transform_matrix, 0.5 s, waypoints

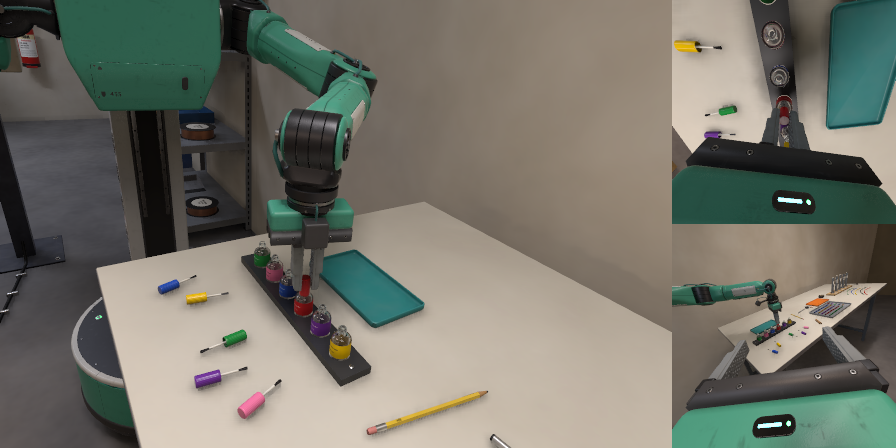R 492 -359 267, 60 80 -7, 80 -60 1, 110. L 753 108 70, 0 0 -100, 24 97 0, 14. Camera 1200 -126 411, -76 47 -44, 49 87 9
right matrix: 0.033 0.803 0.595 0.492 0.066 -0.596 0.800 -0.359 0.997 0.013 -0.073 0.267; gripper: 0.110
left matrix: -0.970 0.242 0.001 0.753 0.242 0.970 0.000 0.108 -0.001 0.000 -1.000 0.070; gripper: 0.014

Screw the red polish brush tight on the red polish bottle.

right matrix: 0.032 0.803 0.595 0.492 0.067 -0.596 0.800 -0.359 0.997 0.014 -0.073 0.268
left matrix: -0.968 0.251 0.000 0.752 0.251 0.968 0.002 0.109 0.001 0.002 -1.000 0.073; gripper: 0.028
